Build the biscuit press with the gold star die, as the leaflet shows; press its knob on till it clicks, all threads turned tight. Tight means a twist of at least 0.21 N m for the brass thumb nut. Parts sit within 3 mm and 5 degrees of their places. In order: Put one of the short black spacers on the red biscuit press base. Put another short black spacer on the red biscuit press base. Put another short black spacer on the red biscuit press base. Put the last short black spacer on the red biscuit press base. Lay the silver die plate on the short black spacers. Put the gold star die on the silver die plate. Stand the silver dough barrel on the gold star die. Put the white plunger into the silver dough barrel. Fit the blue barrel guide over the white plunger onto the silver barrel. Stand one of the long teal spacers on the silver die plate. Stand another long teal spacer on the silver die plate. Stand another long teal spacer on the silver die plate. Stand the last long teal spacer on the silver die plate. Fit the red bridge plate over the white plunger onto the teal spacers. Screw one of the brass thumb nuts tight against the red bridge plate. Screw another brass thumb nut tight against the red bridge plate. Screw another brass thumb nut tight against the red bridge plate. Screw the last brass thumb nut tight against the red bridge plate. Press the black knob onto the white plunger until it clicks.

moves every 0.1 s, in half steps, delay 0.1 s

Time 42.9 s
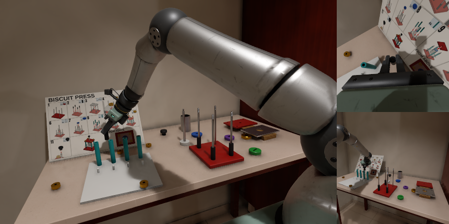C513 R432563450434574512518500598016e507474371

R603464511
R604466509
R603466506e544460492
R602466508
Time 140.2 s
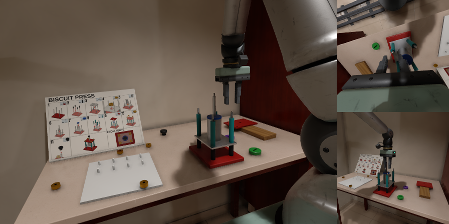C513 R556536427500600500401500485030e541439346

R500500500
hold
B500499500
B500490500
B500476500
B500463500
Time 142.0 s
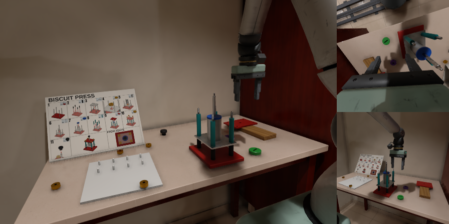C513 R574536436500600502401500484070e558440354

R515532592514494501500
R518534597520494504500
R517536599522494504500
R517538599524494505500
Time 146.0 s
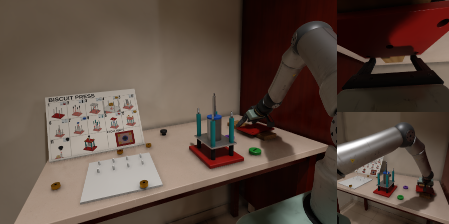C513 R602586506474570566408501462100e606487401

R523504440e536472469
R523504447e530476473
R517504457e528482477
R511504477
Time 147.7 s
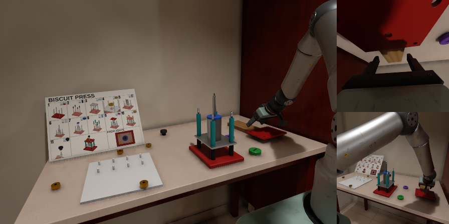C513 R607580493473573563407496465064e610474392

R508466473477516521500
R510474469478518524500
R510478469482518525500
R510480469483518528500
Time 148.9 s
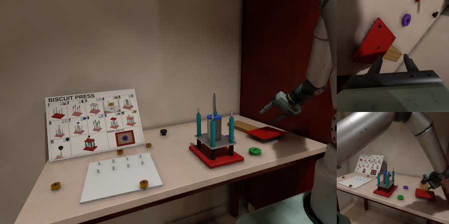C513 R614567473448565556430430516061e614465383

R516504470506530539500
R516510470508532540500e541514484
R515516472512534539500
R517524474515536538500
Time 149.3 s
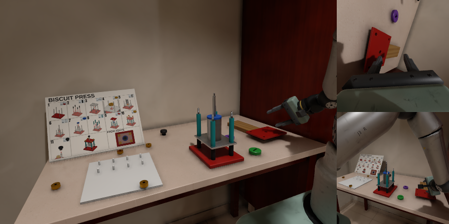C513 R617568466447545572459412525061e624468379

R517538479520536538500
R512548485521534534500
R509548493513524520500
R503540497505510509500
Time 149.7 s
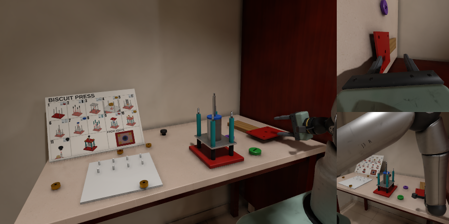C513 R620575462458523588488403520061e634478379

R500524500
R500508500500500500500
hold
hold
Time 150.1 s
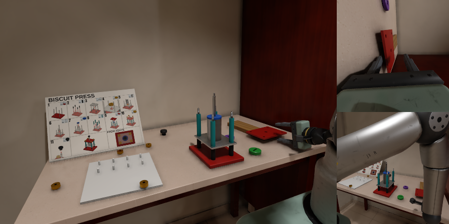C513 R621581462461519590492402518061e637484381

hold
R496502509
R492504516500502500500
R489506522
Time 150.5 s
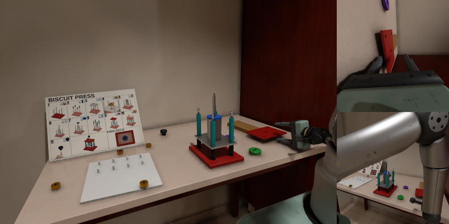C513 R620581463461519590492402518061e636484381

R488506525
R490506526
R491506522
R495502513
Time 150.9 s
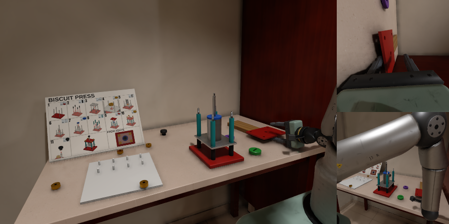C513 R617583469462519590492402518061e635487385

R496500505
hold
R500500500
R500500500500500500460
R500500500500500500460
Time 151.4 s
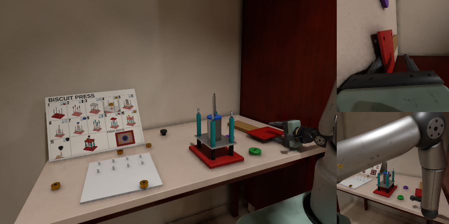C513 R617583470462519590492402518061e634487385

R500500500500500500460
hold
hold
hold
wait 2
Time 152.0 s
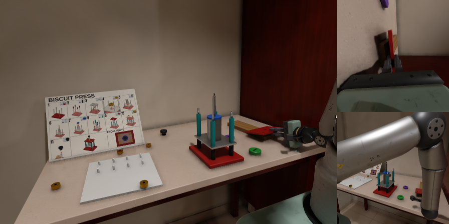C513 R617583470462519590492402518008e634487385

R500474500
R500446500500498500500
R494416498502490501500
R487402495504478501500
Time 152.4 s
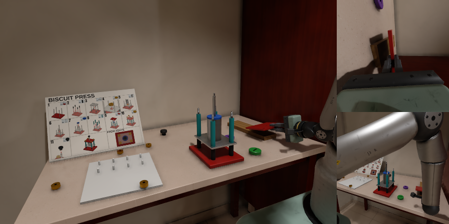C513 R617575470460520590492402518008e633482383

R474396490506468502500
R463398485507460503500
R450404480507454505500
R439410476506450507500
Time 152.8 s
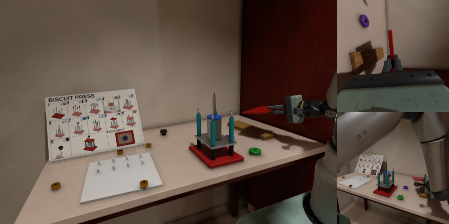C513 R610553467438517577489401513008e628469376

R427418471506446507500
R421426467506442507500
R414434462505442509500
R413440459505442510500
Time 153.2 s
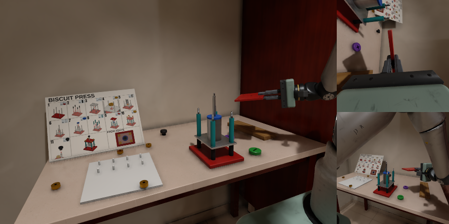C513 R592534459409511540490401504008e622464375

R409446458503442510500
R407454457503444510500
R405460456503448510500
R407466457501452509500
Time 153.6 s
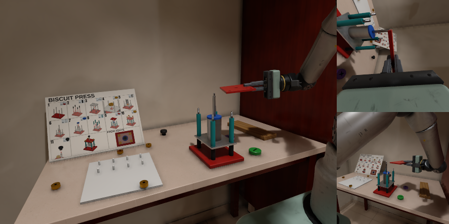C513 R571524449400505499495400499008e616465380

R407474459499456508500
R412480461497462507500
R432490471498474506500
R454500480500486504500
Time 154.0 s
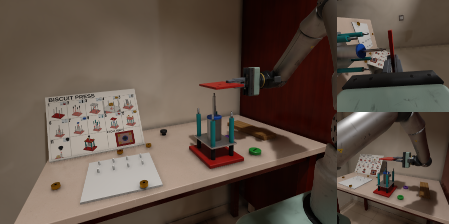C513 R554520442404501472499400500008e610465384

R478514489501494503500
R493524497
R500518500
R502506501
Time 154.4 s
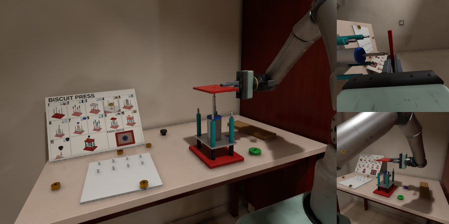C513 R550524440405501468499400499008e608467387

R500500500499500502500
hold
R500498500
hold
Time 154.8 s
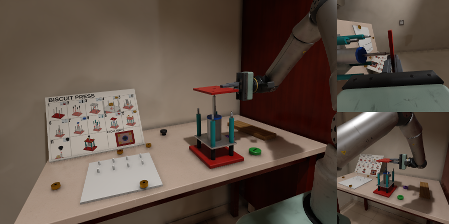C513 R550524440405501468500400499008e608468388

hold
hold
R499516497
R499532497
R498530499
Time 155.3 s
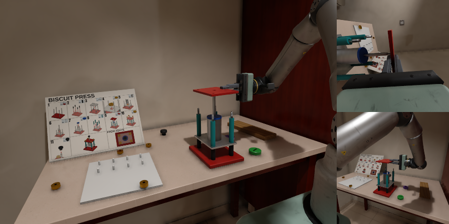C513 R550527439405501468500400499008e609468388

R498518499
R501508498
hold
hold
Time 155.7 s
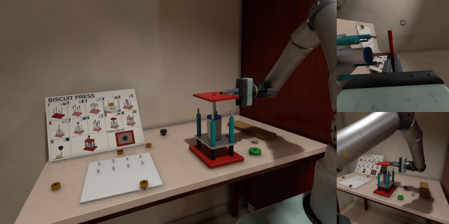C513 R550531439405501468500400499008e609471390

hold
R500522500
R500544500
R499550502
R499542502
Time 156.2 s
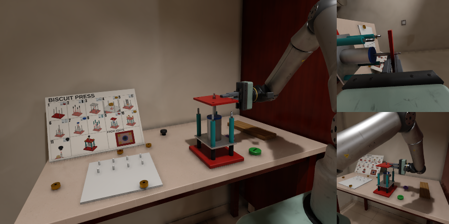C513 R550536439405501468500400499008e610474392

R500524500
hold
hold
R498498499
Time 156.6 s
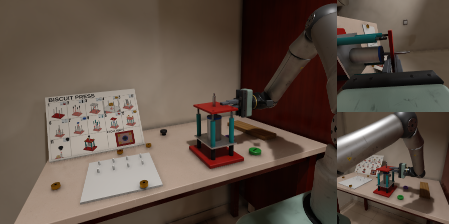C513 R550542440405501468500400499008e610478394

hold
R500498500
hold
hold
R500504500
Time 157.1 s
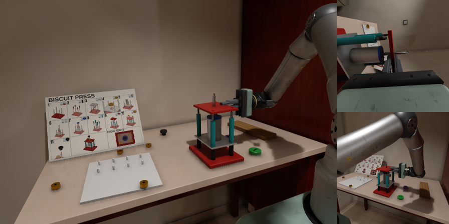C513 R550542440405501468500400499008e610478394

R500512500
R499514502
R500510500
hold
